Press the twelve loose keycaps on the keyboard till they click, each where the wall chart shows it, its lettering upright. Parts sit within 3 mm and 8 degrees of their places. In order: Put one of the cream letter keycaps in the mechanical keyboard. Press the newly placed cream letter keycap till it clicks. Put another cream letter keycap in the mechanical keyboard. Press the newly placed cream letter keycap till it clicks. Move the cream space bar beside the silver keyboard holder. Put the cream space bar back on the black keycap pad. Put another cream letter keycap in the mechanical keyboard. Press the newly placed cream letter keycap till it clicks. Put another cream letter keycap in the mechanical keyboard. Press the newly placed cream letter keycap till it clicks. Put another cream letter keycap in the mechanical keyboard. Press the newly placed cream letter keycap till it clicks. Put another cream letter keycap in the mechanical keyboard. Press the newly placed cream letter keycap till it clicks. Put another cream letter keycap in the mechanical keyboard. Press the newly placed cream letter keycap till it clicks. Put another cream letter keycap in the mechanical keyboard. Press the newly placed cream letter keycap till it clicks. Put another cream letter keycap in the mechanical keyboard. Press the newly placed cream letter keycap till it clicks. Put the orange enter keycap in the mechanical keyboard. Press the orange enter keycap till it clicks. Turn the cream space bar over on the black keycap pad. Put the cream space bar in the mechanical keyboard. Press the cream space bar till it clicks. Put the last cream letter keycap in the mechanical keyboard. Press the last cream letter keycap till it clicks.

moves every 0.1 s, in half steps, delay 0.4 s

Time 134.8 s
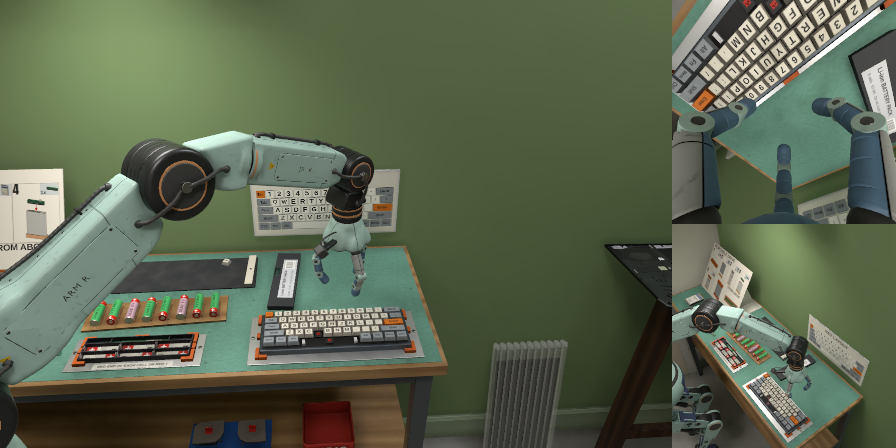C530 R503653467501600500450500587070t500457647i537521647m463521647e441571411

R419504562501434502500
R417508563499436503500
R414518565500438500500
R419532562500450500500
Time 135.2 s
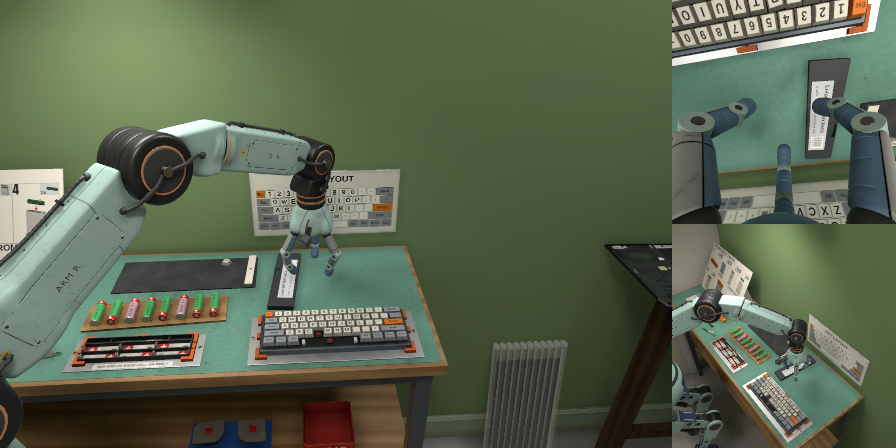C530 R485653481501600500414501551070t500457647i537522647m463521647e432568416

R431546551501466502500
R458550531501484502500
R483544514500494500500
R495526503
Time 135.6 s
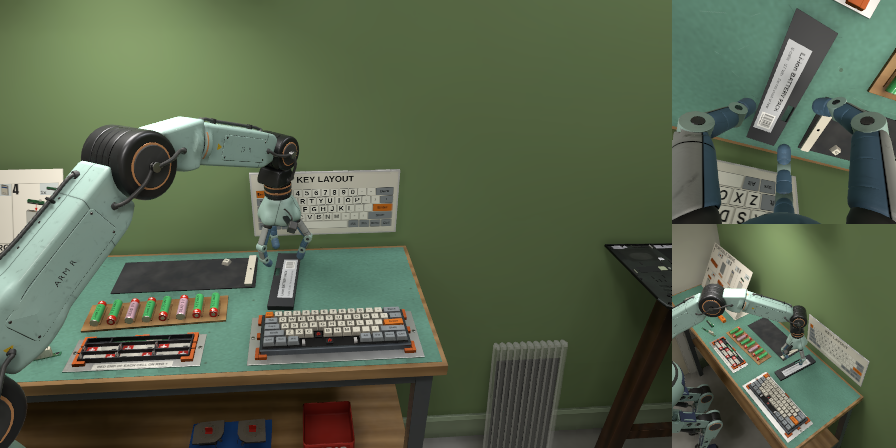C530 R467656495501600500400501506070t500457647i537522647m463521647e424569423

R500508500
hold
hold
Rt500512500i511507500m490506500
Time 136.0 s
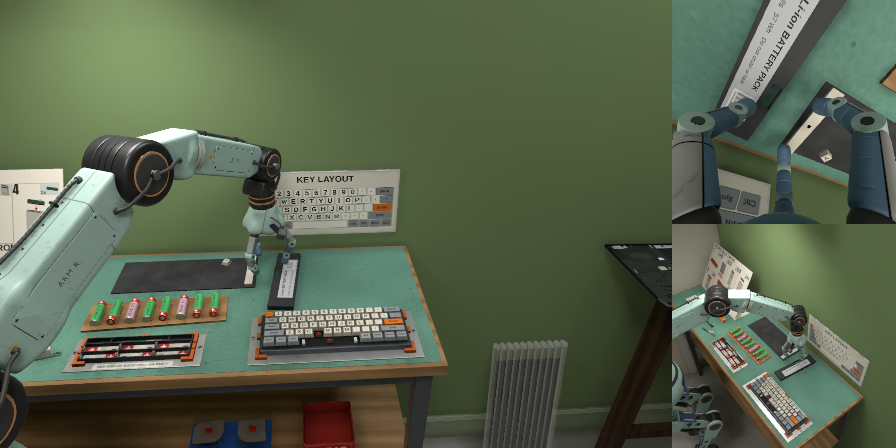C530 R459666501500600499400500494070t500457647i537522647m463521647e420575428

Rt500511504i517510500m482510500
Rt500512503i513507501m486508501
Rt500515501i509505501m491505501
Rt500520497i506503501m493504501
Rt500520495i506504500m493504500
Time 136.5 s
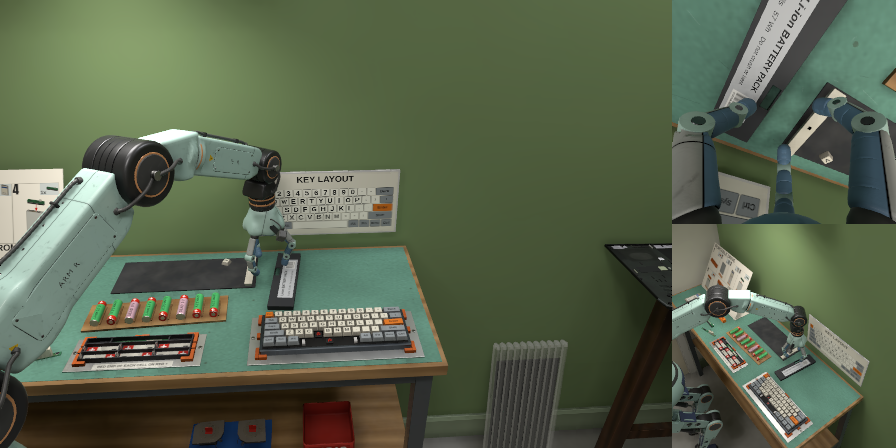C530 R459666501500600500400500494071t500460647i539523647m461522647e420575428

Rt500516495i506504500m493504500
Rt500509497i506504500m493504500
Ri506503500m494504500
Ri506503500m494504499
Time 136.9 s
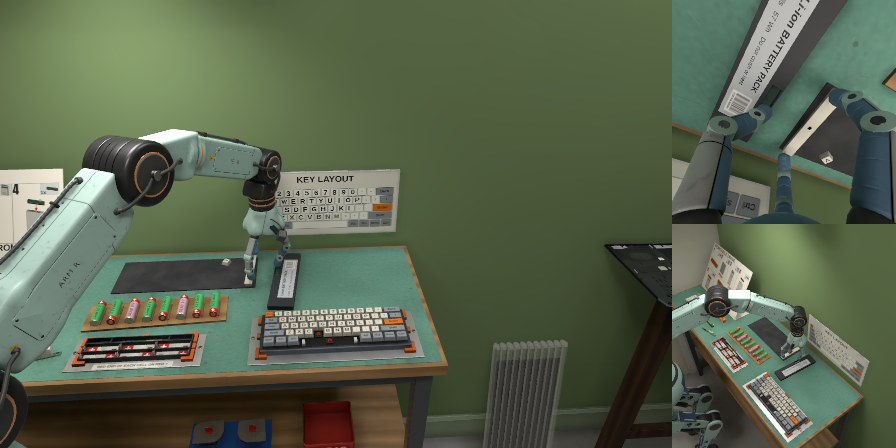C530 R459666501500600500400500494082t500480649i555532648m445532648e420575428

Ri506503499m493504498
Ri506504498
Ri502501499m498501499
R500502500i501501500m499500500
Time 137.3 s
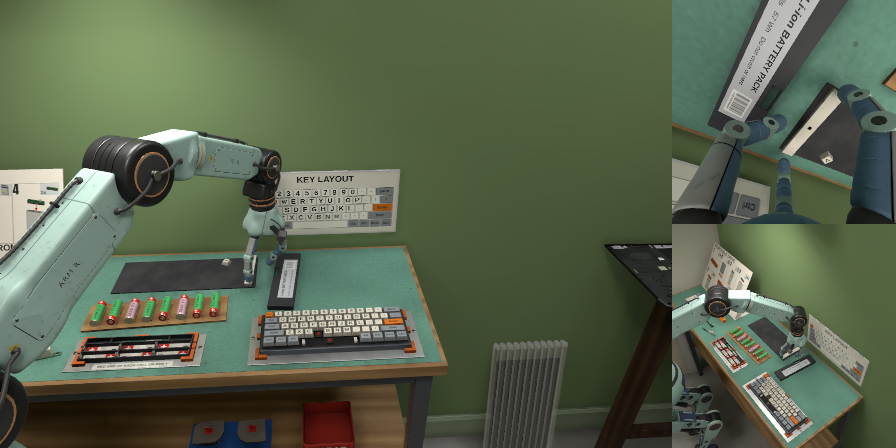C530 R459666501500600500400500494085t500495644i562536648m436537648e420575428

R500506500
R500510500
R502510499i501501500m499500500
R502510499i502501499
